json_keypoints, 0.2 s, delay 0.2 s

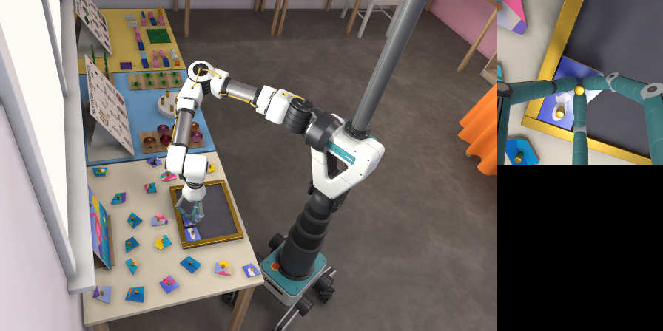R 414 -324 54, 0 0 -100, -81 58 0, 8, tips 0 -10 199, 8 5 199, -9 5 199. Base. Camera 1061 312 1328, -58 -39 -72, -67 72 16
{"arm": {"points": [413.7, -323.8, 173.9, 424.8, -332.2, 53.9, 402.4, -316.1, 53.8], "thumb": [0.0, -10.5, 198.6], "index": [8.2, 4.9, 199.0], "middle": [-9.1, 5.1, 199.2]}, "base": [0.0, 0.0, 0.000]}

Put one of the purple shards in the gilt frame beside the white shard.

{"arm": {"points": [413.9, -324.0, 164.4, 421.9, -329.7, 44.4, 405.7, -318.0, 44.5], "thumb": [0.0, -2.9, 196.0], "index": [-1.2, -0.2, 195.3], "middle": [1.0, -1.7, 194.7]}, "base": [0.0, 0.1, 0.000]}
